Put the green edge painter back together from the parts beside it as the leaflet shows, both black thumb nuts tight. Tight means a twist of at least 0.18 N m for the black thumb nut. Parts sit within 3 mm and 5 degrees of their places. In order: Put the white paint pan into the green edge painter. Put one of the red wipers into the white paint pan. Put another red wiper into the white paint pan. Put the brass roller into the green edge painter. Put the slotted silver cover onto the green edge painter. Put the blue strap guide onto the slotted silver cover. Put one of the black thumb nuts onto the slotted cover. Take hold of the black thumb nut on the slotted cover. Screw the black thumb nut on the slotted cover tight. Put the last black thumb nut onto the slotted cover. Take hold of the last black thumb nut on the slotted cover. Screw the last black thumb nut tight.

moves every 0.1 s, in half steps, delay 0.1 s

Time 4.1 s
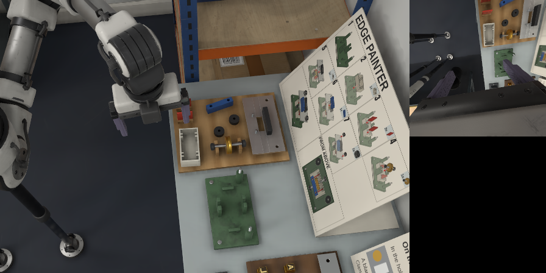C560 R469695368503600504598496521110e413664432

hold
B495500500
B482501500
B466502500
B453503500
B447503500
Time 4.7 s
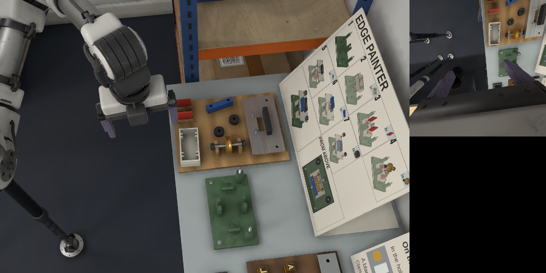C560 R461695367503600504598496521110e406664432

B450502500
B460502500
B477501500
hold
hold
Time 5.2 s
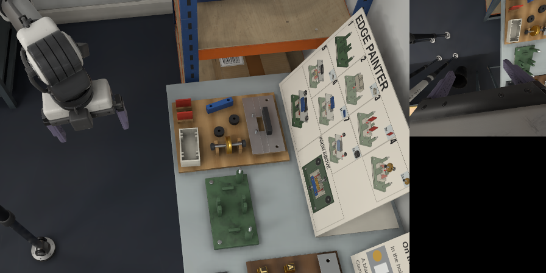C560 R440695365503600505598496521110e384664429

hold
hold
hold
hold
hold
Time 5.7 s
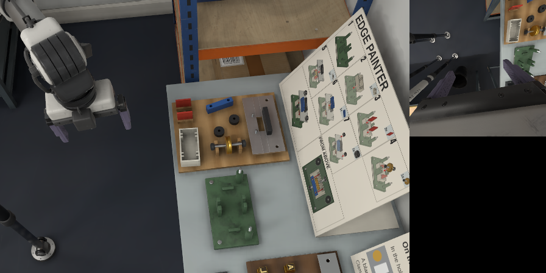C560 R441695365503600504598496521110e385664429

R505502504502506499500
R512504510505514495500
R524508519512526493500e502502501
R534512526518538488500e490486497
R541514532520546487500e490492499
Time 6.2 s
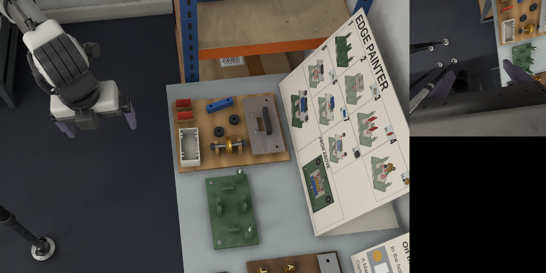C560 R445696367508599510599492507110e385665429

R545514533523550486500e498512506
R548514536523552484500e504530509
R549514534523552484500e499532512
R547514534523552484500e492536514
R547514532525552484500e490536514
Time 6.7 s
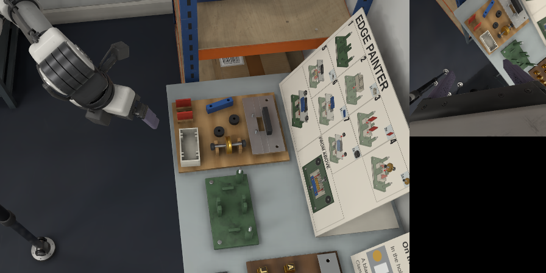C560 R456700376527594521590482461110e384668431

R547514532525552484500e484536514
R548512530523552484500e477540516
R548512530523552484500e472544517
R548512530523552484500e471546515
R548514528523552484500
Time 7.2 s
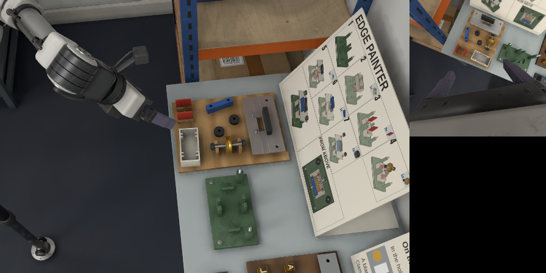C560 R469704384550584522560484422110e380678435

R546512527523552484500
R542512526523550486500
R539510523520544487500
R530508519515534490500
R520504512510524493500
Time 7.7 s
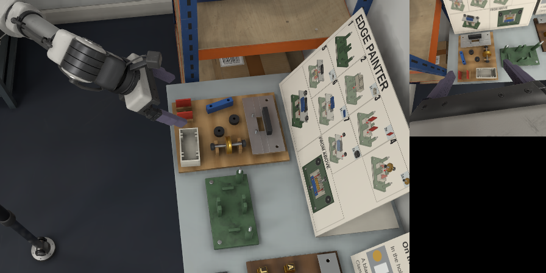C560 R480707390567573512520497402110e373691437

R511502505505514495500
R505502504503506497500
hold
hold
hold
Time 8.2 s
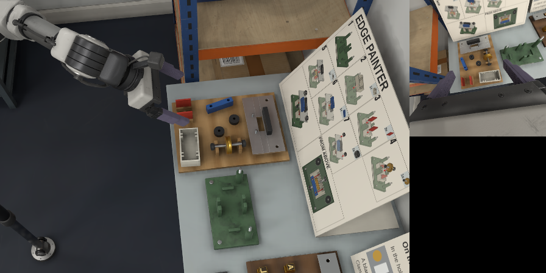C560 R482707392570571508512500401110e371695438

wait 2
R501500498500502500500
hold
R502500501
hold
R500502500
R499516496
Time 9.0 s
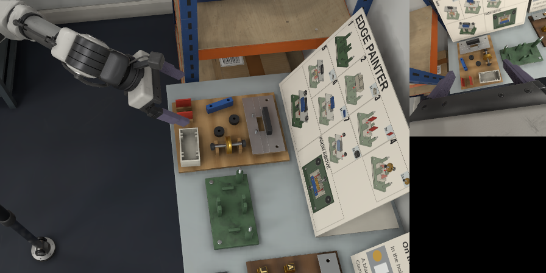C560 R482707392570571508511500401110e371695438

R500534492e496508501
R500564485499502502500e498526501
R499588481501504504500
R500604477501506504500
R500600477499506502500
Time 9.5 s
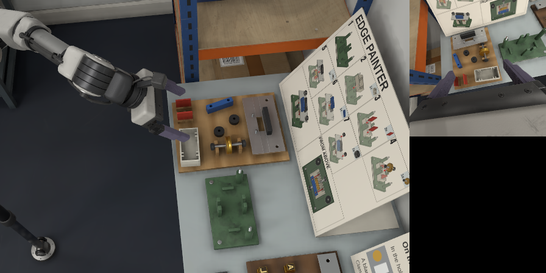C560 R482722389569572507509501400110e371700438

R499582481499504502500
R499558487
R500536492500502500500
R499520496500502500500
hold
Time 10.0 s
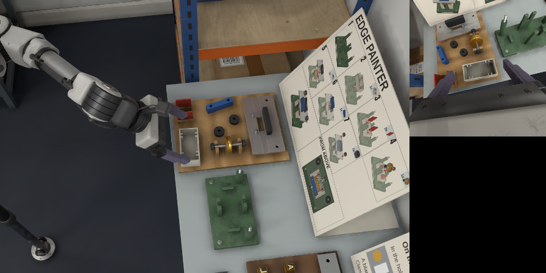C560 R482739385569572504506501400110e371711437

R500502500
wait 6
R506514502
R512530503500498500500
R516542502
R515540500
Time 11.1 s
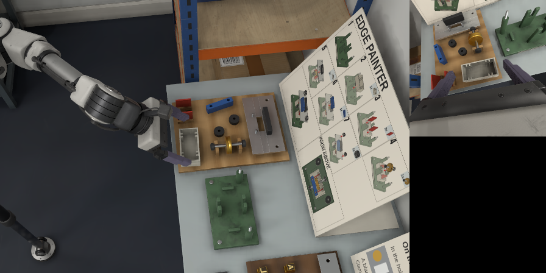C560 R483742385569573505506501400110e371713437

R510530501
R506518502
R502508501
hold
hold
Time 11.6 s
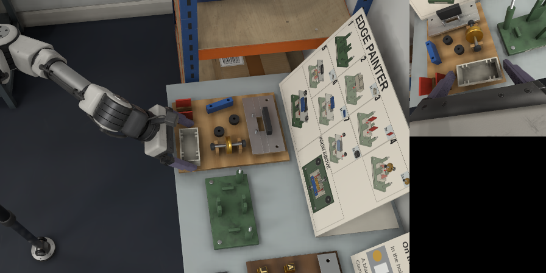C560 R485749385569573505506501400110e373717436

R500500500500500500469
hold
hold
hold
hold
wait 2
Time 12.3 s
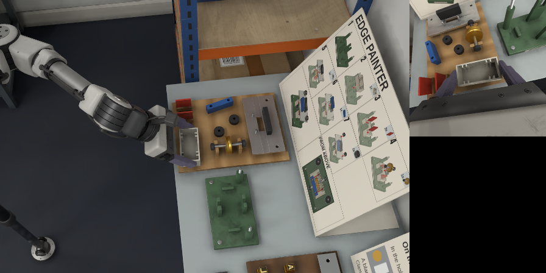C560 R485749385569573505506501400090e373717436

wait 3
R500484500
R502464499
R508436488
R519422470
R535440441500498500500
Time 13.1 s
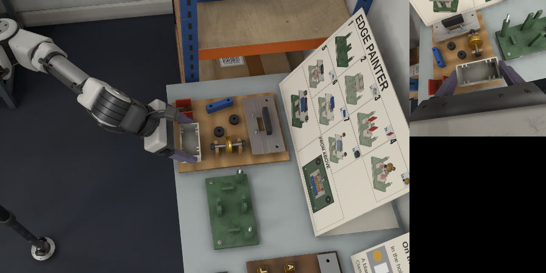C560 R486740384569572505507501400089e375713436

R552470417500496500500
R562490403500496500500
R563494399500496500500
R561494401
R557494406501496498500
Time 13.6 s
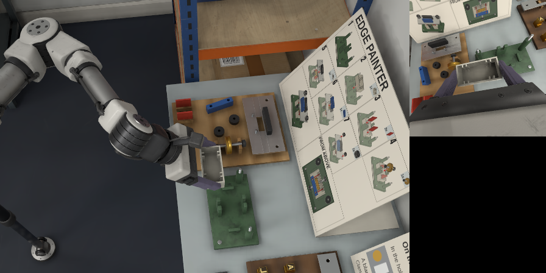C560 R500733362568573507510501400089e402705430

R546496424
R534502445
R519506470
R508510486
hold
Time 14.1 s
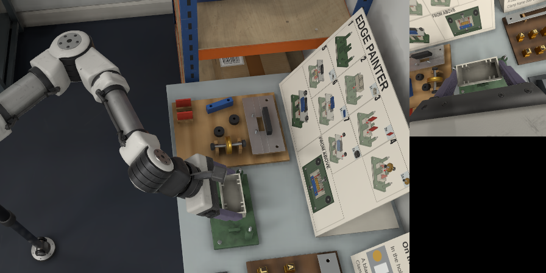C560 R509733346569572508511501401089e421703418

hold
hold
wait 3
R502506501500498500500
R502512501
R502518501
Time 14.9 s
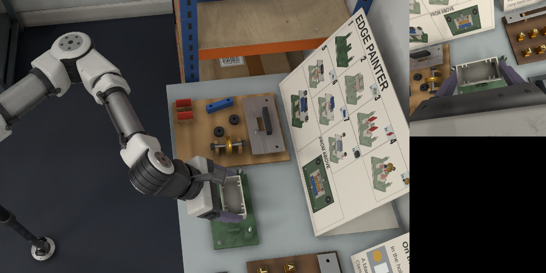C560 R509735346569572509512501401089e422704418

R501516502
R499512502
R500508500
R500506500
hold
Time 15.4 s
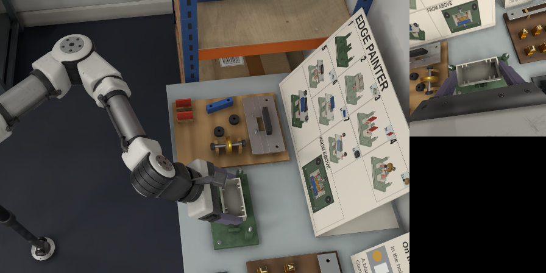C560 R510738346569572509512501401089e421706418

hold
hold
R500514500
R500530500
R500542500
R500540500
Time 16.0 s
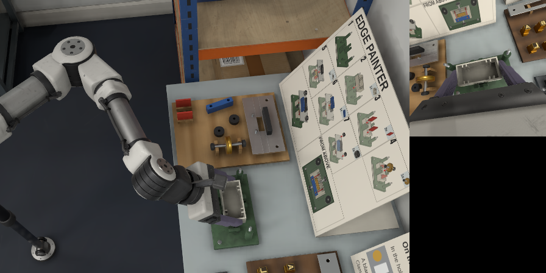C560 R510742347569572509512501401089e421708418

R500532500
R500520500
hold
hold
R500502500499500502512
hold
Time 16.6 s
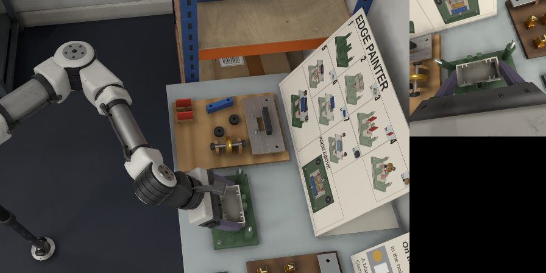C560 R510748347569572509512501401089e420711418

hold
hold
hold
hold
R501500498
